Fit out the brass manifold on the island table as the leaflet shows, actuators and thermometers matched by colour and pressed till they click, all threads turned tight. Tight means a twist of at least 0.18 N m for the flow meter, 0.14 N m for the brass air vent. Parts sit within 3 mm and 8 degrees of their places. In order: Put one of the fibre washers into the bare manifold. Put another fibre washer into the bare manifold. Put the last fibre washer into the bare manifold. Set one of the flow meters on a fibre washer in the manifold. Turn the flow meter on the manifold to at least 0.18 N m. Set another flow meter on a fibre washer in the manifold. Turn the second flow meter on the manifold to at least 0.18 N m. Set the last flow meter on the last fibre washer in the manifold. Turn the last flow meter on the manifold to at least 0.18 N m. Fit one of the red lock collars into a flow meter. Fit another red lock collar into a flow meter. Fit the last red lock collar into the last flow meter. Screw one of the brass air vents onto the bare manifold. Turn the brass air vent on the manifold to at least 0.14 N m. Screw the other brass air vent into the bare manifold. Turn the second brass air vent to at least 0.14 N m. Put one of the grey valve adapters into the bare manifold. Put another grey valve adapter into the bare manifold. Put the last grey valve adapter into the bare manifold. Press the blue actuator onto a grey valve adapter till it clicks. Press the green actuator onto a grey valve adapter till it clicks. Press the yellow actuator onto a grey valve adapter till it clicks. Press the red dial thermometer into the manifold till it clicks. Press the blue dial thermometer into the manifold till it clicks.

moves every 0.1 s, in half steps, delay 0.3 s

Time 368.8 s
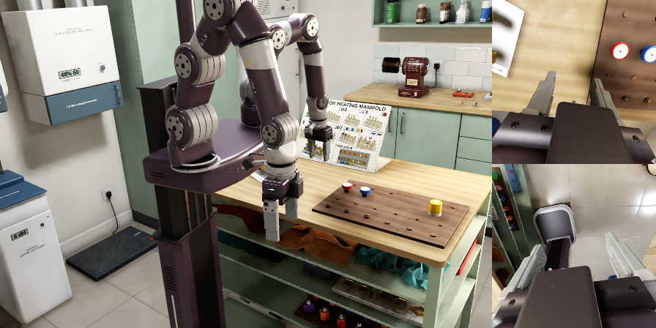C521 R512621465499600500451500413094e490501484 L566650638505600506568501427055e549526621

L587516432500528496500
L588514433500528496500
L588514433500528496500
L588514433500528496500
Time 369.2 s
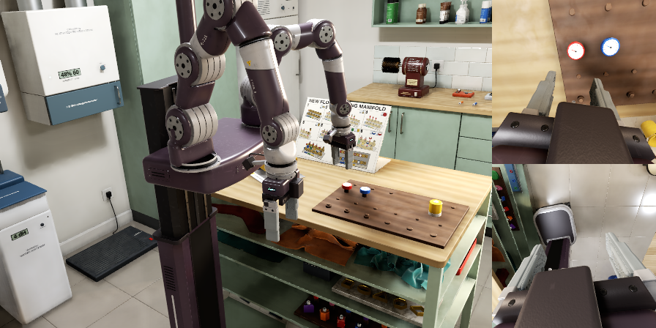C521 R512621465499600500451500413094e490501484 L585654624507600506552501415055e560532611

L588514436498526497500
L588514436498526497500
L588514436500524496500
L588514436500524496500
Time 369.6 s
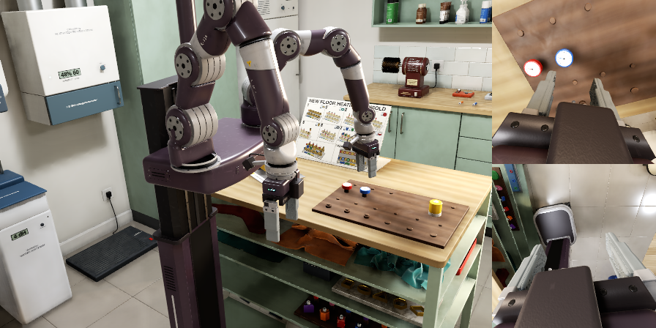C521 R512621465499600500451500413094e490501484 L607658609510599504532501405055e569539602

L588514436500522496500
L586514435500520496500
L586514435499520498500
L586518437499520498500
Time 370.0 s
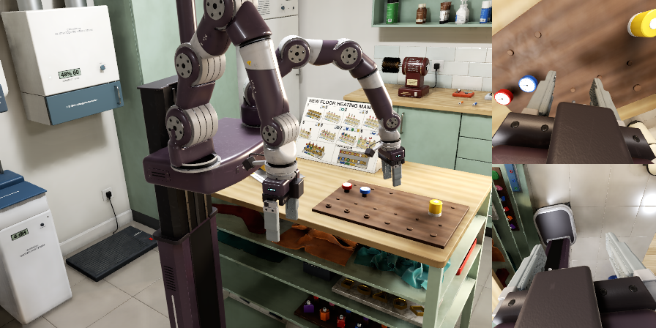C521 R512621465499600500451500413094e490500484 L626661596512599502515501401055e577549594

L582522442500518496500
L561526455500512496500
L539524471498506497500
L517514485498504497500
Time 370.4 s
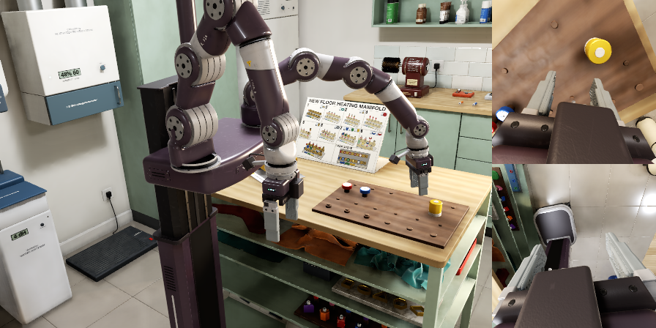C521 R512621465500600500451500413094e490500484 L645665582512599501501501400055e583566587

L504504495
hold
hold
hold
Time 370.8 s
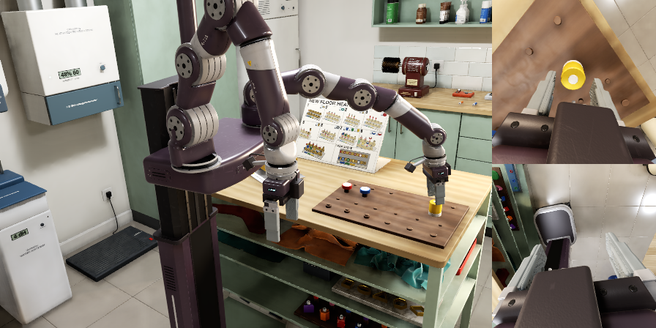C521 R512621465499600500451500413094e490500484 L650669578513599500498500400055e584575585

hold
L497500502
L495498503
hold
L496498500
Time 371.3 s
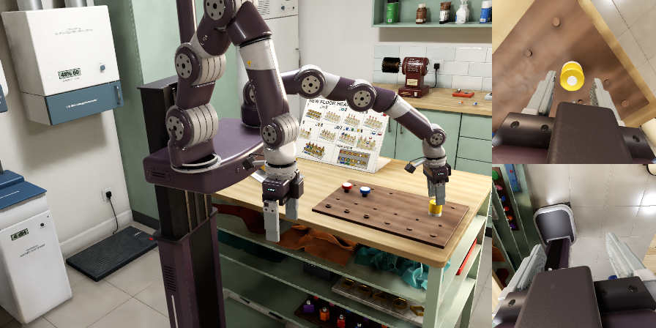C521 R512621465499600501451500413094e490500484 L651669578514599499498500400055e584575585

hold
hold
L498506501
L498514501
L498522501
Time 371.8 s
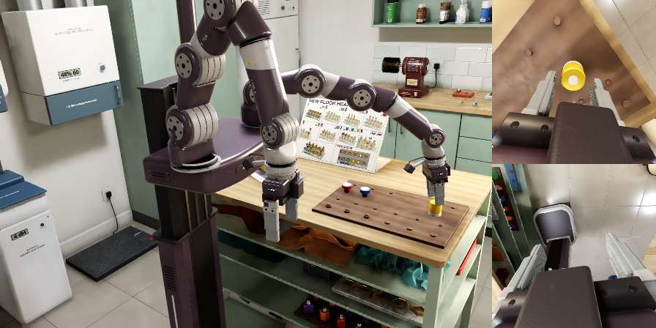C521 R512621465499600500451500413094e490500484 L650669579514599499498500400055e584575585

L498524501
L497524499
L497518499
L497512499
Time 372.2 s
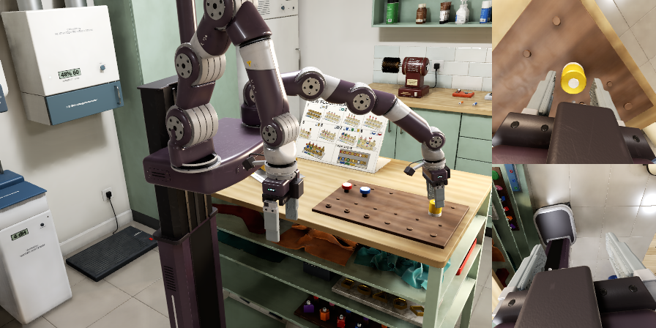C521 R512621465499600500451500413094e490500484 L650674579514599499498500400055e583581585

L496508500
hold
L498498501
L498498501500500500460
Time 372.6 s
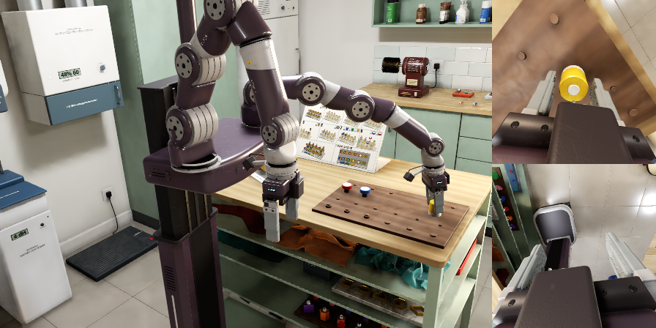C521 R512621465499600500451500413094e490500484 L650678579514599499498500400055e583585585

L497498499500500500460
L497496499500500500460
L497496499500500500490
L498496501500500500490
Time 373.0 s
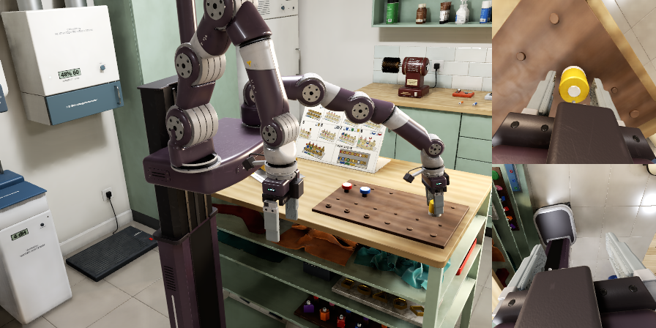C521 R512621465499600500451500413094e490500484 L650678579514599499498500400041e583585585

L497496499500500500490
hold
L496498500
hold
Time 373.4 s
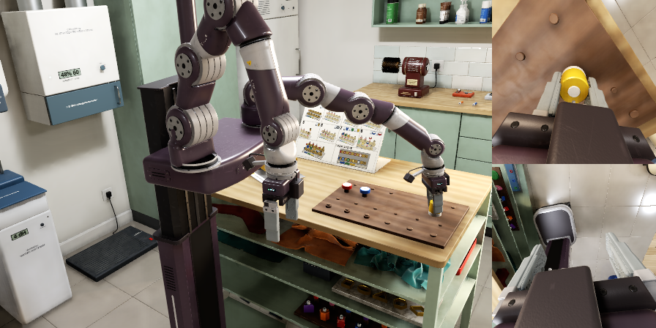C521 R512621465499600500451500413094e490500484 L650678579513599499498500400039e583586585

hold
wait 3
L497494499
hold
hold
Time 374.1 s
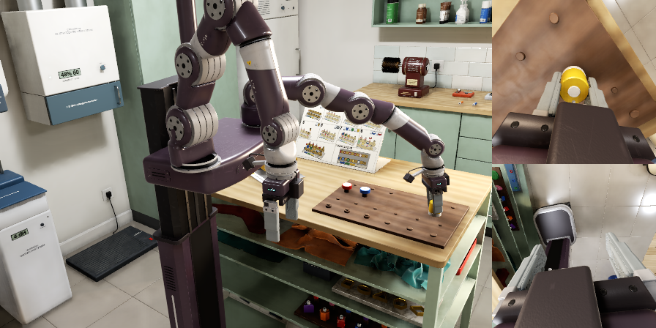C521 R512621465499600500451500413094e490500484 L650678579513599499498500400039e583585585

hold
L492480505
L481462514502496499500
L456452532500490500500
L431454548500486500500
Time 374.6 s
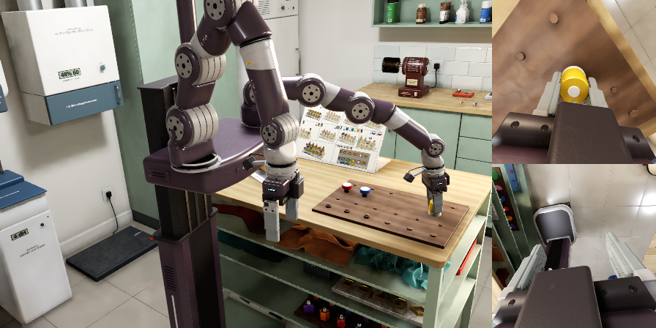C521 R512621465499600500451500413094e490500484 L650678579513599499498500400039e583583585

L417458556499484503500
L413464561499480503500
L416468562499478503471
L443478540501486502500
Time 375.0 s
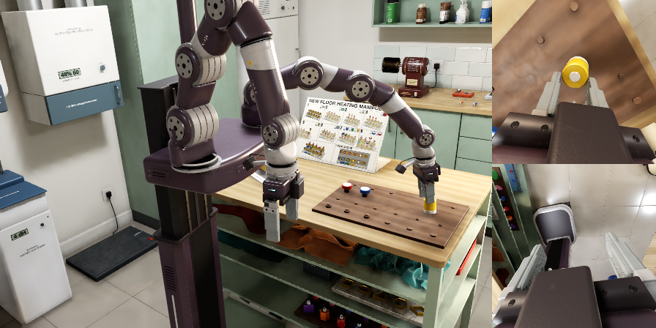C521 R512621465499600501451500413094e490500484 L640668587515599501505500400032e581560590

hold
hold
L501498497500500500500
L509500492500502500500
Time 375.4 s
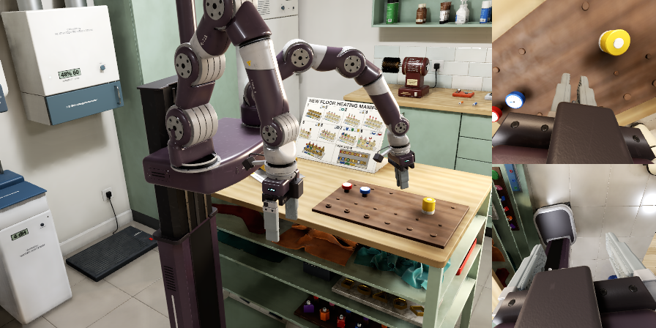C521 R512621465499600500451500413094e490501484 L626663597515599502517500401000e576550594

L523502484501504502540
L543506471500512504540
L558510461500518507540
L565514457498520508524
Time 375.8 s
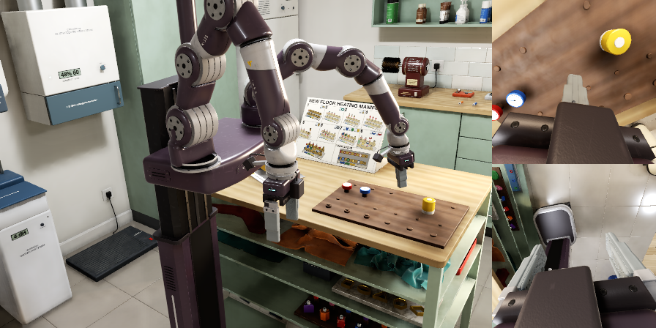C521 R512621465499600500451500413094e490500484 L628663595514599502516500401000e577552593

L561518458500520507500
L542520469500514504500
L526518481498508501500
L511510491
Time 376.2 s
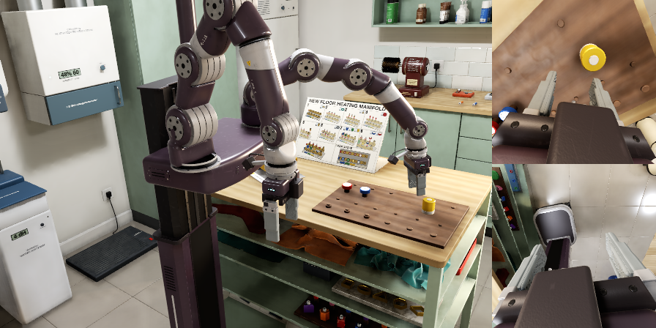C521 R512621465499600500451500413094e490500484 L641666587508600500503500400054e583567589

hold
hold
hold
L498506501502500499500
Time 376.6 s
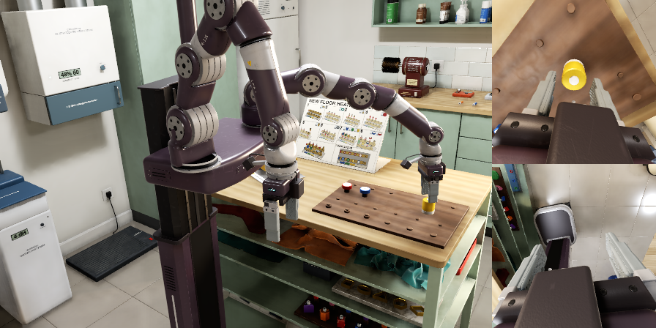C521 R512621465499600500451500413094e490500484 L646670584507600500498500400054e584575588

L498516501
L497522499
L497524499
L497522499
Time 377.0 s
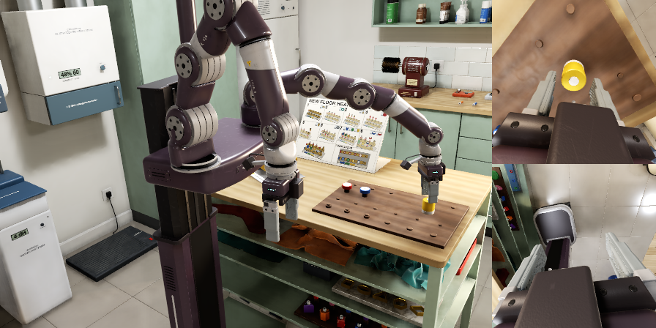C521 R512621465499600500451500413094e490500484 L646671584507600500498500400054e584577588

L498516501
L498512501
L498506501
hold
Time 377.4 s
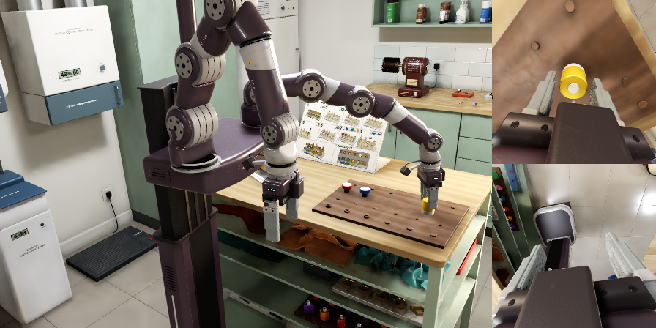C521 R512621465499600500451500413094e490500484 L646677584507600500498500400054e583582587

hold
L497498499
L497498499500500500460
L497498499500500500460
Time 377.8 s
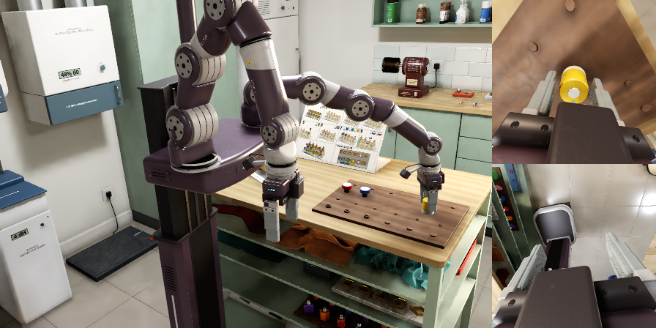C521 R512621465499600500451500413094e490500484 L646678584507600500498500400054e583584588

L497498499500500500460
L497498499500500500490
L497498499500500500490
L498498501500500500490
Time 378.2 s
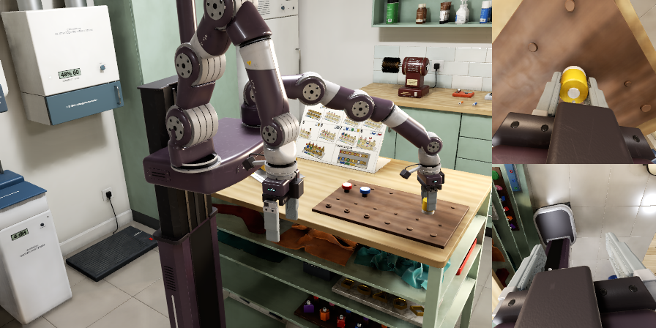C521 R512621465499600500451500413094e490500484 L647678584507600500498500400039e583584587

hold
hold
L496498500
hold
hold
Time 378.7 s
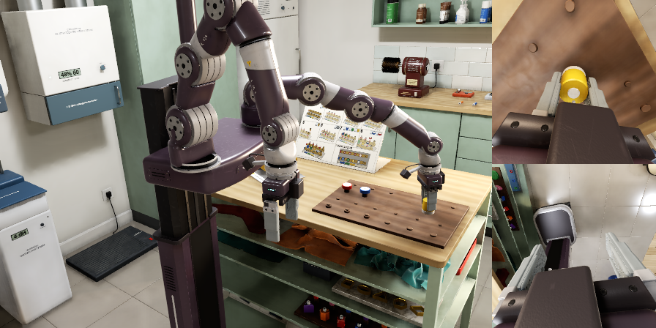C521 R512621465499600500451500413094e490500484 L647678584507600500498500400039e583585588

L490480506
L480460513500498500500
L456450532500490500500
L429450549498484501500
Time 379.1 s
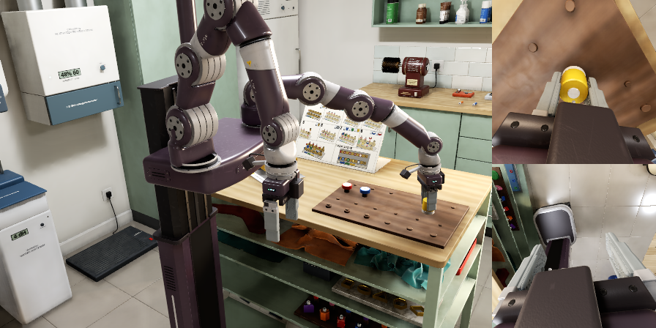C521 R512621465499600500451500413094e490500484 L646677584507600500498500400039e583582588

L415454560498482501500
L411460562501480502500
L411464562502476503500
L412464564499476503500
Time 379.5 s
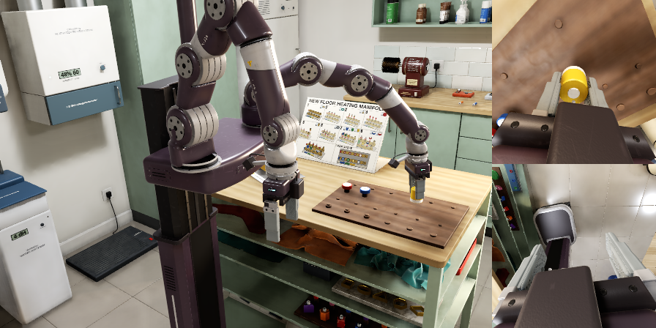C521 R512621465499600501451500413094e490500484 L633667593508600500508499400039e580559593

L412466564499474503500
L412466564501474502500
L412464564501472502500
L411464562501472502500
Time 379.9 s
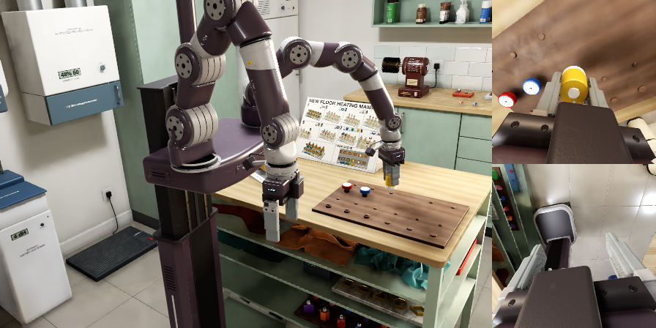C521 R512621465499600501451500413094e490501484 L615660607507600501525499403039e573544601

L411466562501470502500
L412466564501470502500
L412466564501470502500
L411466565501468502500
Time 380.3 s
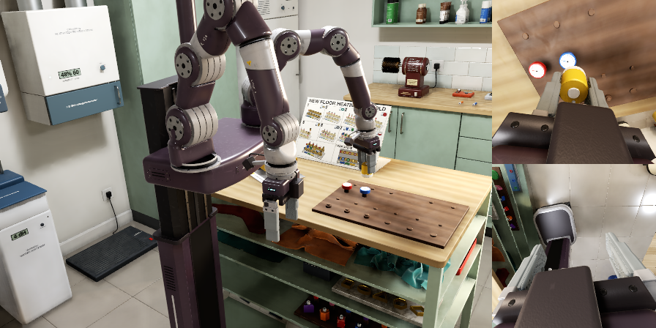C521 R512621465499600501451500413094e490501484 L596653620507600503545500411039e563533610

L411464565501468502500
L411464565501468502500
L411466565501468502500
L411468565501468502500
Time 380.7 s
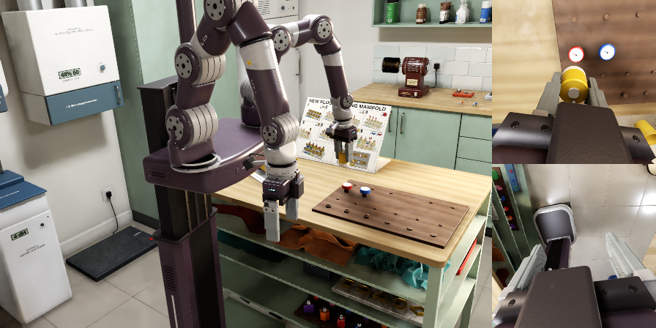C521 R512621465499600501451500413094e490501484 L578646634506600504564500423039e551524618

L410472568501468502500
L411476569501468502500
L411480572501470502500
L412484574501470502500
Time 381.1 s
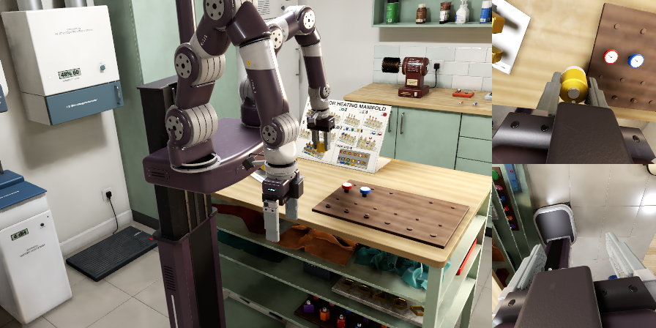C521 R512621465499600501451500413094e490501484 L560640647505600506580499440039e538518625

L414492577501470502500
L415498579502470503500
L417504579502472503500
L420512580501472502500
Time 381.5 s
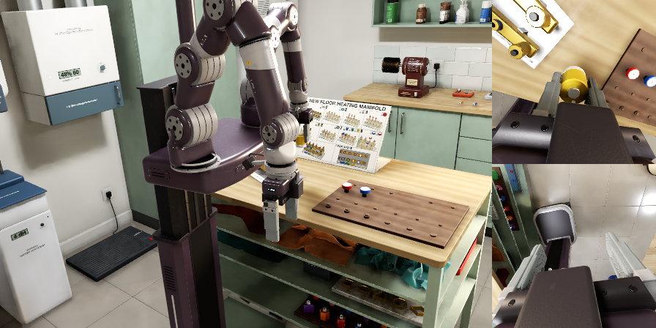C521 R512621465499600501451500413094e490501484 L542637663504600506591499459039e526516633

L423520581501474502500
L426524581501474502500
L429528582501476502500
L430532581504478502500
